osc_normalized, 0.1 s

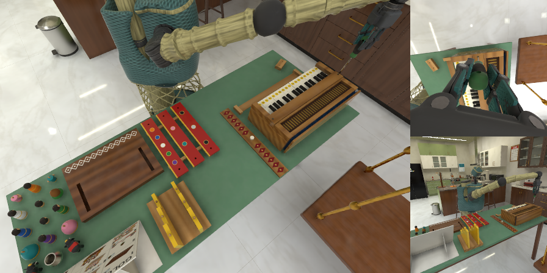R 971 -72 323, 0 0 -100, 43 -91 0, 30. Base. Camera 481 -998 890, -12 47 -87, 97 23 -1

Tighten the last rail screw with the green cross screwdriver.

[-0.006, 0.004, -0.002, 0.000, 0.000, 0.325, 1.00, 0.000, 0.000, 0.000]
